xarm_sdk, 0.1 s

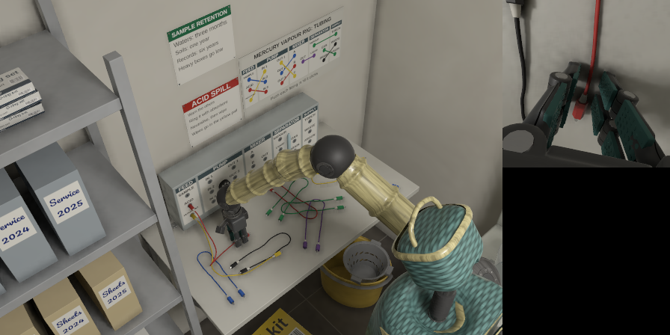R 793 25 20, -1 -5 -100, 98 -18 0, 26. Base. Camera -166 687 1539, 56 -44 -71, -67 -74 -7
arm.set_servo_cartesian([793.1, 24.7, 20.4, -179.7, 3.2, 79.9])
arm.set_gripper_position(194)
base.move(0.0, 0.0, 0.0)

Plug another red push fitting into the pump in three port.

arm.set_servo_cartesian([792.7, 24.6, 18.6, -179.8, 3.1, 80.0])
base.move(0.1, 0.0, 0.0)
